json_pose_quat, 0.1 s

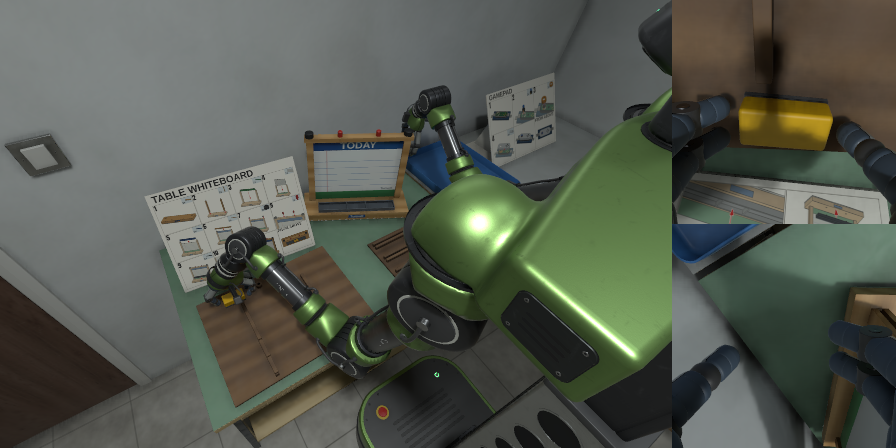R 723 -288 172, 11 10 -99, -92 38 -6, 60, tips 0 -39 145, 12 37 146, -12 38 146. L 531 458 36, 15 0 -99, 2 100 0, 71, tips 0 45 146, 12 -43 147, -12 -44 147. Base. Camera -45 468 874, 58 -35 -73, -51 -86 1
{"right": {"position": [0.723, -0.288, 0.172], "rotation": [0.072, -0.559, 0.826, 0.010], "gripper": 0.060, "thumb": [0.000, -0.039, 0.145], "index": [0.012, 0.037, 0.146], "middle": [-0.012, 0.038, 0.146]}, "left": {"position": [0.531, 0.458, 0.036], "rotation": [0.076, 0.010, 0.997, -0.001], "gripper": 0.071, "thumb": [0.000, 0.045, 0.146], "index": [0.012, -0.043, 0.147], "middle": [-0.012, -0.044, 0.147]}, "base": [0.000, 0.000, 0.000]}

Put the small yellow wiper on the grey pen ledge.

{"right": {"index": [0.012, 0.038, 0.146]}, "left": {"position": [0.530, 0.459, 0.037], "gripper": 0.062, "thumb": [0.000, 0.040, 0.146], "index": [0.012, -0.039, 0.147], "middle": [-0.012, -0.039, 0.147]}}
